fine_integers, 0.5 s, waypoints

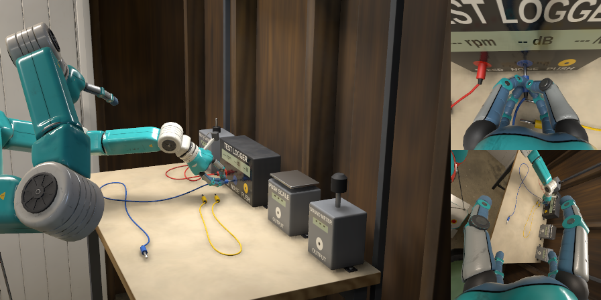R 322 -81 396, 25 74 -62, 97 -18 18, 126, tips 0 -73 123, 72 0 123, 0 72 123, -72 0 123. L 712 428 56, 73 12 -67, 58 -62 52, 4, tips 0 2 120, 6 0 122, 0 -15 121, -14 0 121. Base. Camera 375 -1260 632, 19 94 -27, 98 -20 0
32212,-8062,39593,-18546,-16773,-10610,12610,0,-7256,12322,7236,0,12328,0,7237,12328,-7236,0,12329,71216,42779,5643,23737,12172,11256,351,0,186,12003,618,0,12248,0,-1505,12102,-1393,0,12116,0,0,0

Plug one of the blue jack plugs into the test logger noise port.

32220,-8067,39589,-18544,-16776,-10618,12610,0,-7253,12323,7235,0,12329,0,7235,12329,-7235,0,12329,72404,42934,5603,23742,12160,11246,0,0,-1616,10502,-2582,0,9349,0,1294,10001,1405,0,9915,3,1,0
